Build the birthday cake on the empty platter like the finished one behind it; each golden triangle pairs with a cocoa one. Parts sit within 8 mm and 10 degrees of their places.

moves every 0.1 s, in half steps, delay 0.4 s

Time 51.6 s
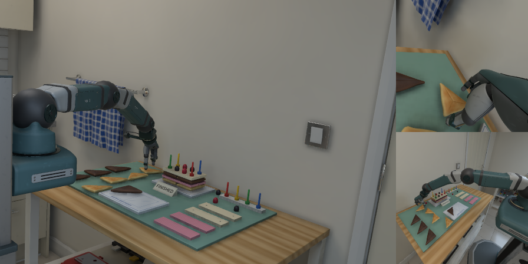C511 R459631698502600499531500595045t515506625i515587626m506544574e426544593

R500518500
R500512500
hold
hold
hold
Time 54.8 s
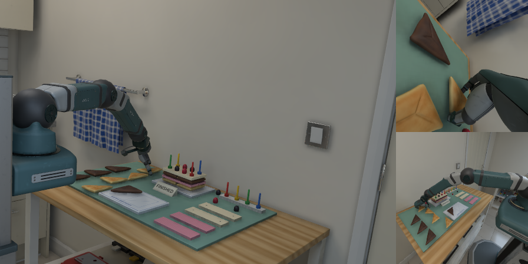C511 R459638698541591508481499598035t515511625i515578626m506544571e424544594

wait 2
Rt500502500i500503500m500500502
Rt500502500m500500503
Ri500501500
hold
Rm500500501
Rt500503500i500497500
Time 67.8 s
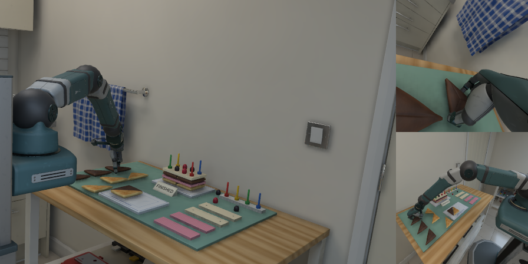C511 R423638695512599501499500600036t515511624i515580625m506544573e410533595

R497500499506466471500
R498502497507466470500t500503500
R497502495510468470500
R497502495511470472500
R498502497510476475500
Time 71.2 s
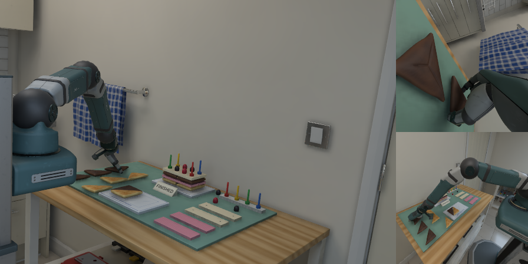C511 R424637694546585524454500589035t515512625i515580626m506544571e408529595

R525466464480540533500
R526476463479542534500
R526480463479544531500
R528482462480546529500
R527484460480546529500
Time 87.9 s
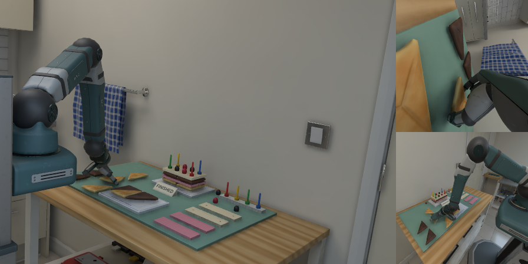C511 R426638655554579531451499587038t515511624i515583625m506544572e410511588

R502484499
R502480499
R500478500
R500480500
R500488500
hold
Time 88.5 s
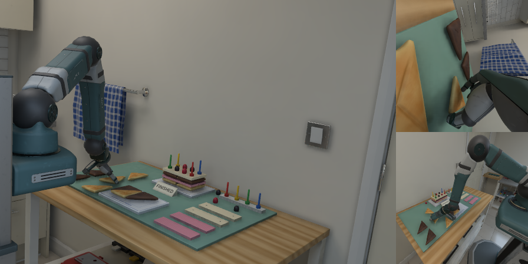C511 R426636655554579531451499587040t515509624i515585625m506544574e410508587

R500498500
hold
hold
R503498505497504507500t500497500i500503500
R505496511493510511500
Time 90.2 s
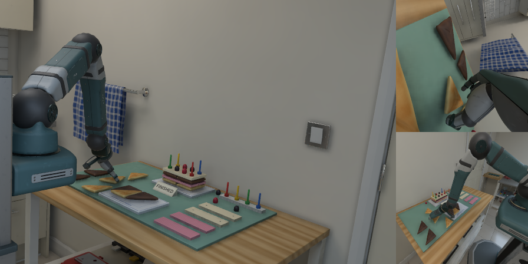C511 R427636656551582526454500589044t515506624i515587625m506544574e411508587

R500502500
hold
hold
Rt500506500i500495500
R500498500
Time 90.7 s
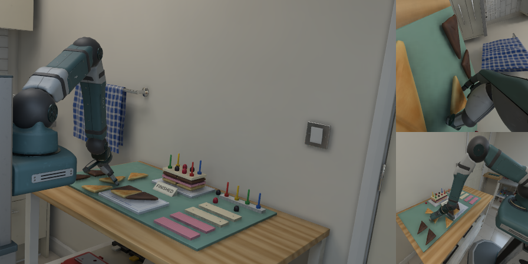C511 R427639656551582526454500589044t515506624i515587625m506544574e411510588

Rt500506500i500495500
Rt500504500i500495500
Rt500504500i500495500
Rt500499500i500499500
Rt500501500i500499500m500500499
Rt500502500i500498500m500500498
Rt500503500
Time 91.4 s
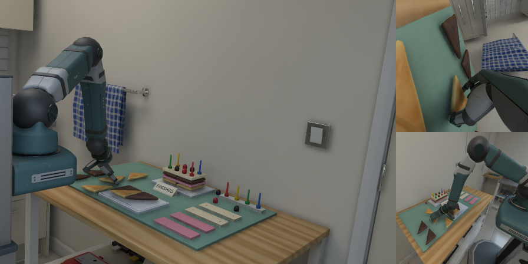C511 R427638656551582526454500589035t515512624i515581625m506544574e411510588

Rm500500498
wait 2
R500488500
R502474496
R510460478500504500500
R522450456500506500500
R536458433500510500500
R546470418500512500500
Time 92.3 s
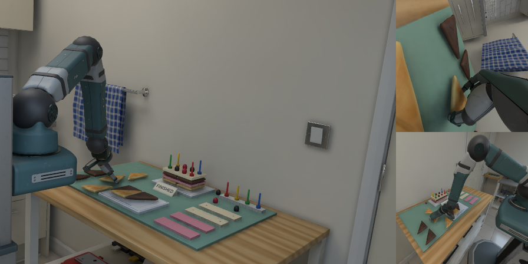C511 R427637656551582526454500589035t515513624i515581625m506544571e411510587

R549480411501514497500
R549484409501514497500
R551488408499516498500t500503500i501497500
R554492408499518498500
R554494408499518498500
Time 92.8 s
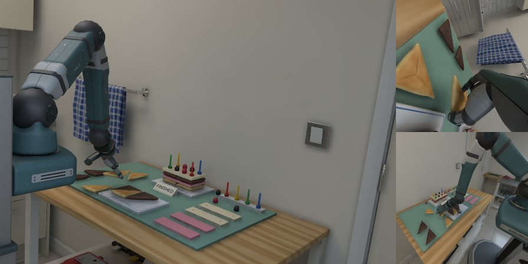C511 R436626638553582522463499593034t515513624i515580625m506544571e415496577

R554496408501520497500
R553500406501522497500
R553504406499522498500
R549508416499522498500
R544514426499520498500
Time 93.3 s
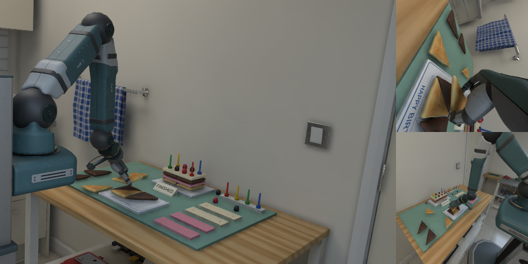C511 R449624613557581513478499598034t515513624i516580626m506544571e425491570

R532520445499514498500
R520522464499510498500
R513514483
R506506494
hold
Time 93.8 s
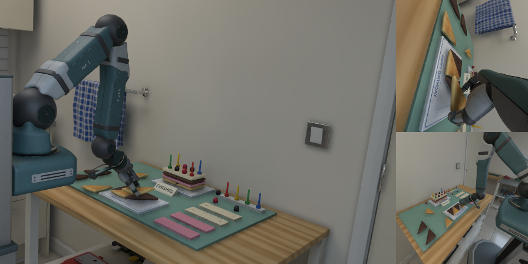C511 R460626593559581503495499600034t515513624i516580626m506544571e434492565

hold
R501510502499502503500
R504520502500504504500
R503524501
R501520502
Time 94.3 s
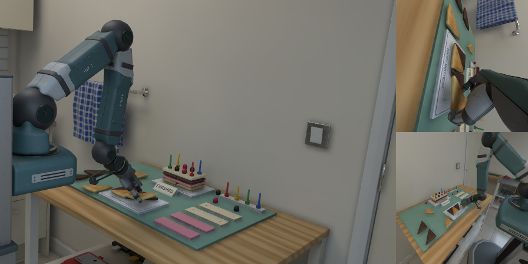C511 R462629590560580501498500600033t515513624i516580626m506544571e438496566

R498516501
R498512501
R500508500t501502500i499498500
R500504500
R500502500
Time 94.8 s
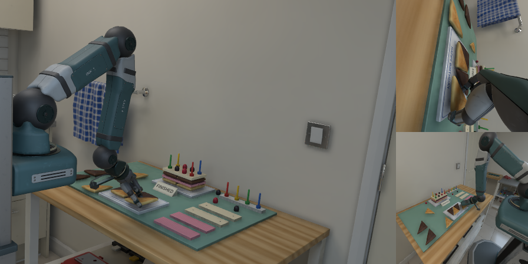C511 R462634590558581500500500600033t515513624i516580626m506544571e441500568

hold
hold
hold
Rt500501500i500499500
Rt500499500i500501500
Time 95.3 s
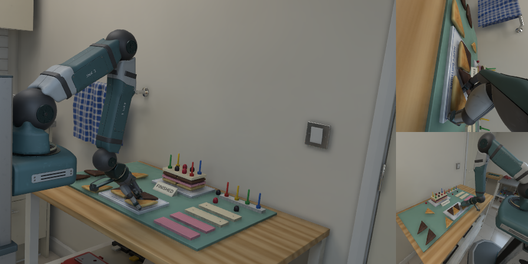C511 R462635590558581500500500600034t516513624i514580626m506544571e441502569

Rt500496500i500504500
Rt500495500i500505500
Ri500505500
Rt500498500m500500502
Ri501501500
R500500500502500499500m500500502
R501496497511506498500
R502492496521510499500m500500501
R502492496525512499500
R502492496527512498500
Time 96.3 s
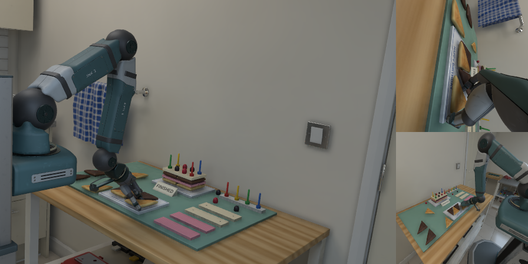C511 R462635590558581501500499600041t516508624i515585626m506544573e441503570

R502492496525512499500
R502494496522510498500
R501496506514504496500
R501498516505498497500
R499500522500496500500
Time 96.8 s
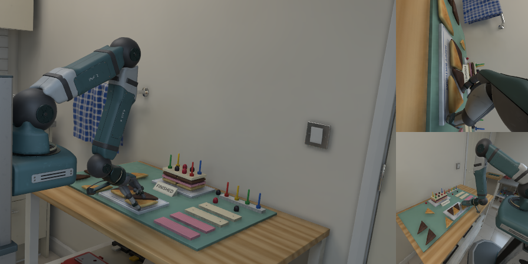C511 R463633590560580511510480597041t516508624i515585626m506544574e444508571

R498500520
R499500517500496500500
R498500515
R498500513500498500500
R501498509
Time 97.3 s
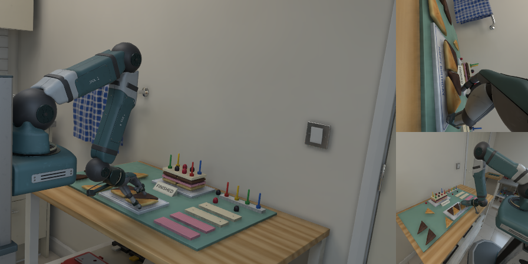C511 R463632593560578517510472595041t515508624i515585626m506544574e444511573

R500492504
R498484501
R497478499
R500476500500500500500
R500480500
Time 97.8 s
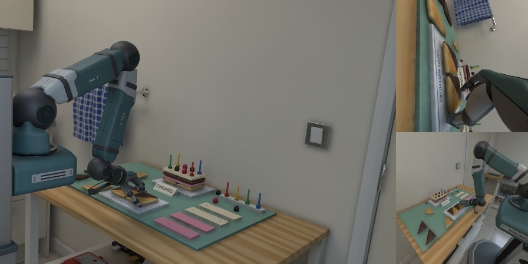C511 R463632596560578518509471595041t515508624i515585626m506544574e443510574

R500484500
hold
hold
hold
R512498497503506505500
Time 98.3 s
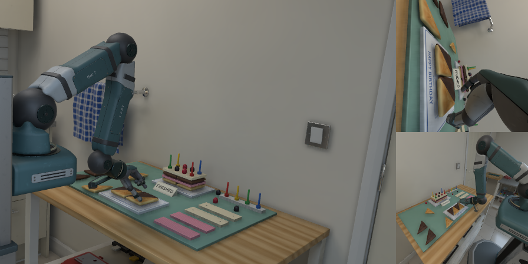C511 R463626596560578518509472595041t515508624i515585626m506544574e441504571

R527496495505514511500
R541498491507522519500
R554500488511528526500
R563502485515534528500
R569504483516538530500
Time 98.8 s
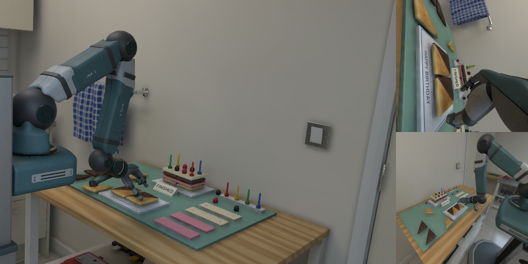C511 R464626596558579517513470595041t515508624i515585626m506544574e441503570

R576506482517540532500
R575506480518540529500
R567508480518536526500
R559508482516532523500
R547508485512526519500
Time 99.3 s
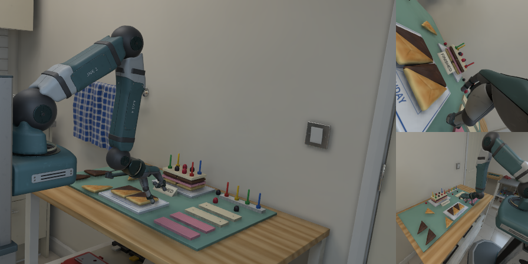C511 R480627593541590512548467582041t515508624i515585626m506544574e447500562

R535508488507518512500
R519504493506510506500
hold
R502500499
hold
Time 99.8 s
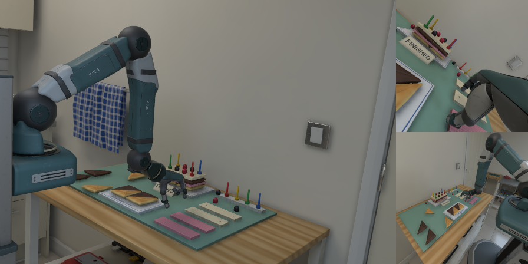C511 R495630589524596516577471558041t515508624i515585626m506544574e454500554

R500502500
R500510500
R500520500
R499524498
R499520498
R500514500
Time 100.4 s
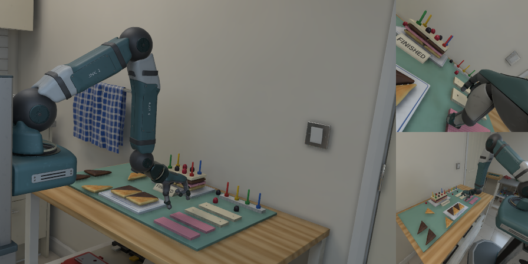C511 R496630588523596517578471556041t515508624i515585626m506544574e455501554

R502508499
R506504494500502500500
R510500489
R515500482500504500500t499500500
R518500475500506500500
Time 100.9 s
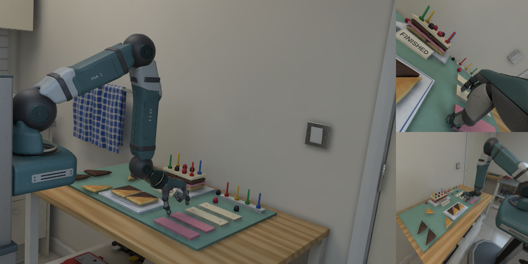C511 R496635588523596517578471556041t515508624i515585626m506544574e457505556

R518500472500508500500t498500500
R517500473500506500500
R518500475500506500500
R519500474500508500500
R521500473500508500500
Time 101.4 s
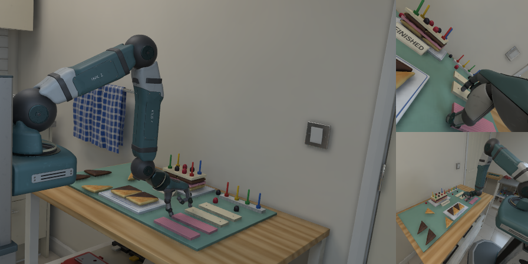C511 R499635584524596516580471553041t516508624i515585626m506544574e459505553

R520500476500506500500
R520500476499506498500
R520500476500506500500
R520500479500506500500t501500500
R518500480500506500500
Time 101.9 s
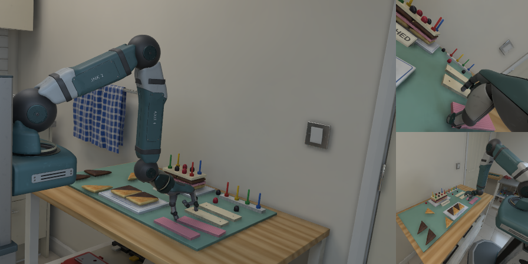C511 R504635578525596514583471548041t515508624i515585626m506544574e461505549

R514500484500504500500
R510500489
R502498496
R498492501t499500500
R498484504
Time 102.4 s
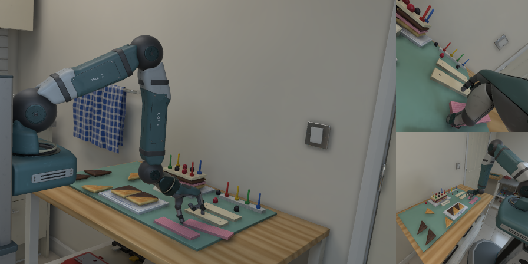C511 R509635572526596513586471543041t516508624i515585626m506544574e464505545

R498478501
R500478500
R500482500
R500490500
hold
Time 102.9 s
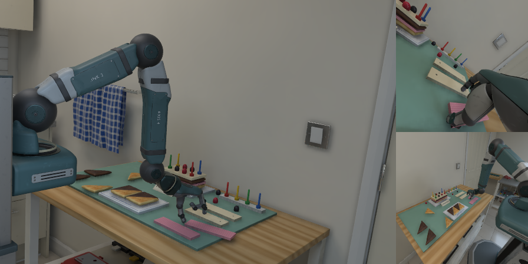C511 R510634571526596512586471542041t515508624i515585626m506544574e463504544

hold
R507500496492496498500t500503500i500497500
R513500490483490496500t500502500i500499500m500500499
R519500486472482493500t500502500i500498500m500500501
R525504480465478493500t500502500m500500499
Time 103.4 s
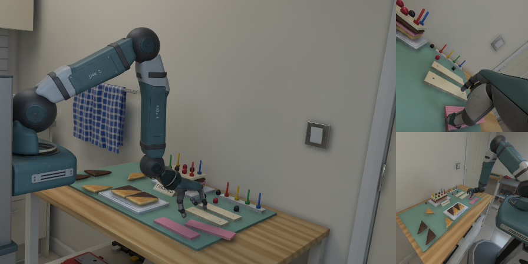C511 R510630571526596512586471542041t515508624i515585626m506544574e461500543

R530506477460474492500t500499500i500501500m500500501
R533508473457470491500t500502500i500498500m500500499
R531508474460470492500t500501500i500500499m500500501
R528508476464472494500t500502500i500498500m500500499
R522508482472478496500t500499500i499500500m500500501
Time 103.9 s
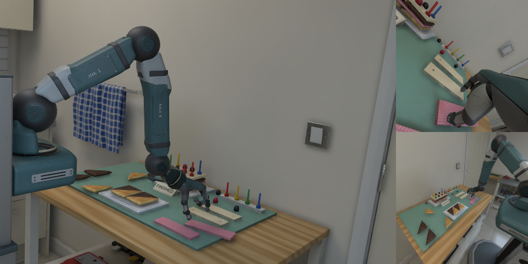C511 R514631568529596498579477557038t515511624i515583626m506544574e461500542

R515506486482484497500t500499500
R508504490490492499500
R502502496497498499500
hold
Ri501500500
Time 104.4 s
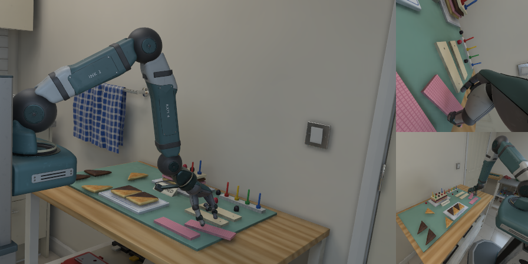C511 R522633560540588473559498581036t515512624i515582626m506544574e463501539

R500500500
R500510500
R500520500
R500520500
R500518500
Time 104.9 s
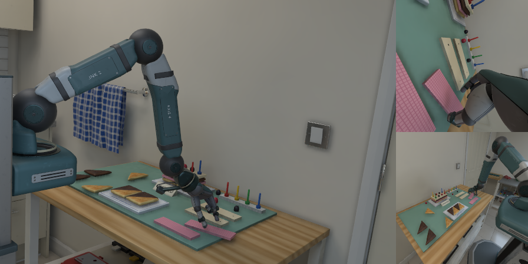C511 R523633559541587472557500582037t515511624i515582626m506544575e464501539

R500512500
R498508501
R498506501
R500502500
hold
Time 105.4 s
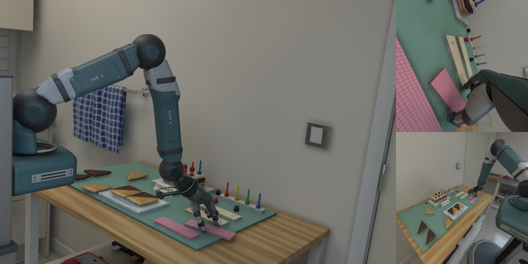C511 R523638559541587472557500582037t515511624i515582626m506544575e466505540

hold
Rt500505500i500495500
hold
Ri500495500
Rt500504500i500495500
Rt500504500i500495500
Rt500504500i500495500
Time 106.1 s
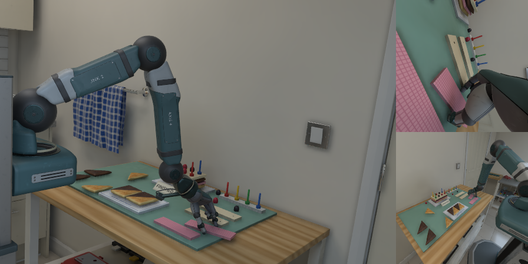C511 R523638560541587472557500582034t515513624i515580626m506544575e466506540

Rt500501500i500498500m500500499
Rt500503499i500496499m500500497
hold
Rt500505499i500495499m500500497
Rm500500497
Rm500500497
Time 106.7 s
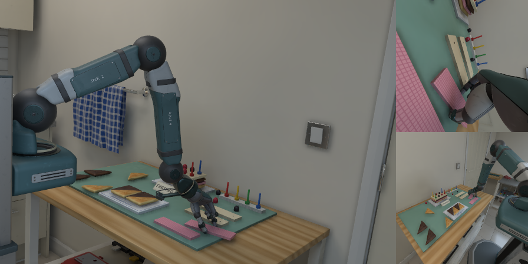C511 R523638560541587472557500582028t515516624i515574625m506544573e466506540

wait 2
R502500499504508507500
R503498498511516514500
R503496498517526520500
R505498497521532522500
R505498497525538522500
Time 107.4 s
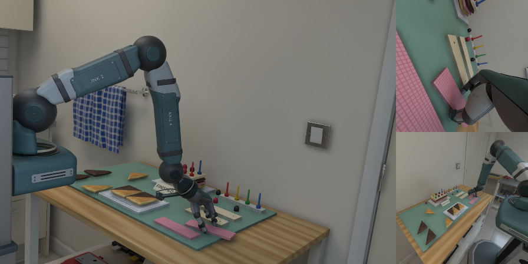C511 R523638559540587472558500582027t515517624i515574625m506544569e466506540

R501498494527542521500
R494500490528542518500
R488500484526542515500
R489500479526542512500
R495500477525542510500
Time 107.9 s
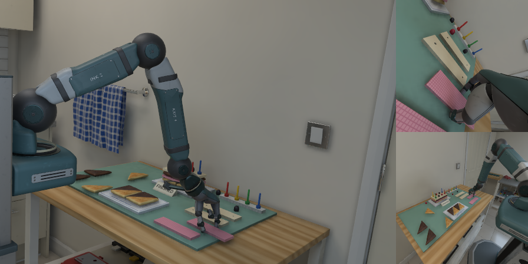C511 R523638559515597482579499561027t515517624i515574625m506544569e466504538

R504500479520534506500
R504500483514524503500
R504500491508514502500
R502500496
hold
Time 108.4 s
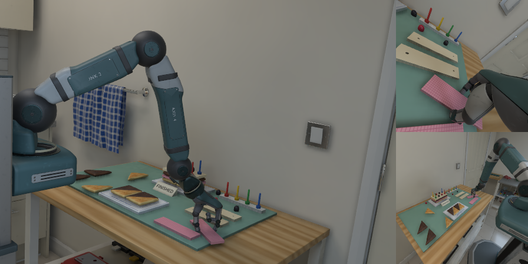C511 R521638555500600505597499524027t514517624i515574625m506544569e466503534

hold
Rt500502500i500498500
Rt499500500i500499500
Rt500498500i500502500
Rt500496500i500504500
hold
Rt500498500i500503500m500500501
Ri500502500m500500503
Rt501500500m500500504
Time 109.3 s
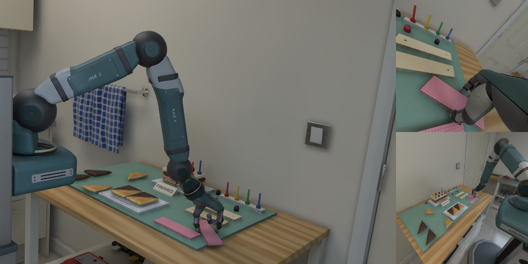C511 R521638554499600508598499518030t514515624i515576625m506544569e467503533

R500496500m500500504
R500492500
R500486500
R500482500m500500501
R500482500
R500484500
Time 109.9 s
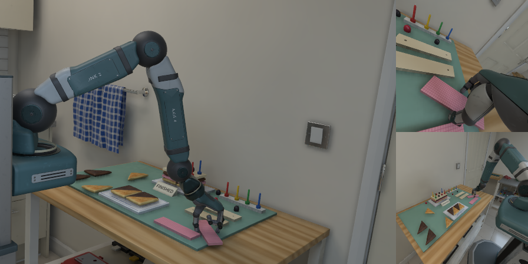C511 R521638554499600508598499518033t515513624i515579625m506544573e466502533

R500490500
hold
hold
R500508500t500499500i500502500
R498518501503502501500
